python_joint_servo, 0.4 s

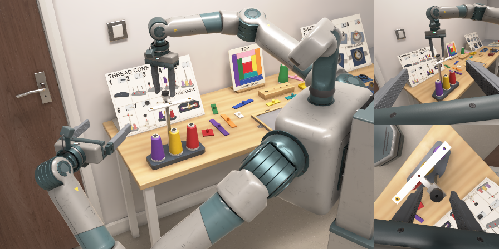R joints 111 14 -104 66 -68 91 -49, 716 -75 285, 0 0 -100, 99 15 0, 60. L joints 32 46 18 106 -63 83 -30, 557 340 395, 36 -93 -9, -93 -37 3, 128. Torso joints 630. Base. Camera -315 947 1019, 57 -63 -52, -76 -64 -6
right.servo_j([1.940, 0.242, -1.819, 1.145, -1.187, 1.580, -0.859])
right.gripper.move(0.060)
left.servo_j([0.567, 0.794, 0.308, 1.855, -1.094, 1.452, -0.520])
left.gripper.move(0.128)
torso.move(0.630)
base.move(0.000, 0.000, 0.000)

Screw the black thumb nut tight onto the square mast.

right.servo_j([1.888, 0.252, -1.714, 1.144, -1.270, 1.640, -1.977])
left.servo_j([0.568, 0.795, 0.308, 1.854, -1.094, 1.452, -0.519])
